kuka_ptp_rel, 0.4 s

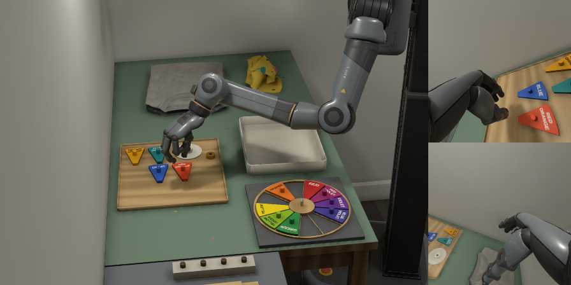R joints 107 33 -67 71 -106 88 -120, 588 91 488, 0 0 -100, 100 0 0, 96, tips 17 -13 122, 29 106 123, 6 107 125, -18 107 121. L joints 8 29 -11 97 -5 -77 60, 578 401 101, 4 5 -100, -72 -69 -7, 25, tips 17 -26 124, 25 -68 124, 6 -67 125, -13 -40 66. Torso joints 717. Base. Camera 129 2055 1189, 17 -83 -52, -98 -18 -3

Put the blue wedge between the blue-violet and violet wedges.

R: PTP_REL {A1 0.00, A2 0.05, A3 -0.01, A4 0.22, A5 -0.02, A6 0.03, A7 0.16}
L: PTP_REL {A1 9.08, A2 -0.73, A3 -4.92, A4 -14.11, A5 4.84, A6 11.85, A7 -6.58}
L: GRIP(25.2)
